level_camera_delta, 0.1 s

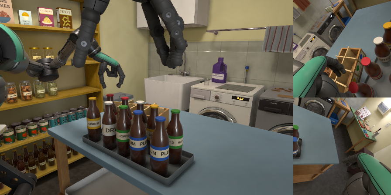R -27 13 261, 0 100 0, 97 0 25, 96, tips 15 -12 123, 21 106 124, 4 106 125, -13 107 122, -28 104 102. L -144 149 793, 1 100 1, -94 1 -35, 43, tips 15 -18 125, 24 -76 126, 6 -76 125, -10 -40 66, -22 -39 59. Base. Camera 368, 0 25 97, 100 -1 0

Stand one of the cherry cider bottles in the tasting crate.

R500500500 L496509495500504501501t500500500i500500500m500500500r500500499l500500500 B500500500
